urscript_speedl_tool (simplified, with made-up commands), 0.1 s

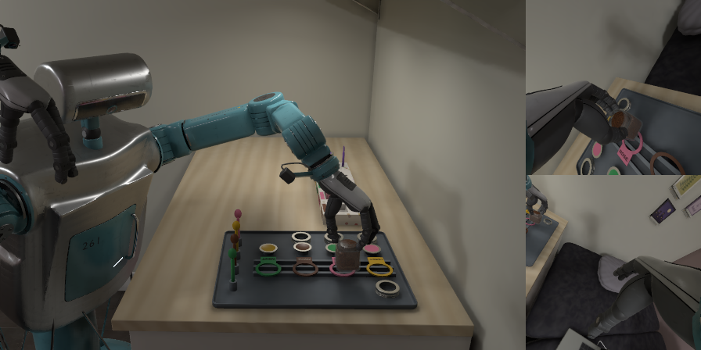R -292 207 591, 0 100 0, 88 0 -48, 96, tips 15 -12 123, 21 106 124, 4 106 125. L 169 466 861, 0 100 0, -91 0 41, 34, tips 15 -22 124, 23 -72 125, 7 -72 125. Base. Camera 566, 0 36 93, 100 0 0

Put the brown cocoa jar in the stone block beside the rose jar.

right: speedl(in_tool([0.000, 0.000, 0.000, 0.00, 0.00, 0.00]), a=5)
right: rq_move(0)
right: set_thumb([0.000, 0.000, 0.000])
right: set_index([0.000, 0.000, 0.000])
right: set_middle([0.000, 0.000, 0.000])
left: speedl(in_tool([-0.225, 0.078, -0.024, 0.02, 0.00, 0.04]), a=5)
left: rq_move(202)
left: set_thumb([0.000, 0.000, 0.000])
left: set_index([0.000, 0.000, 0.000])
left: set_middle([0.000, 0.000, 0.000])
set_base([0.000, 0.000, 0.00])
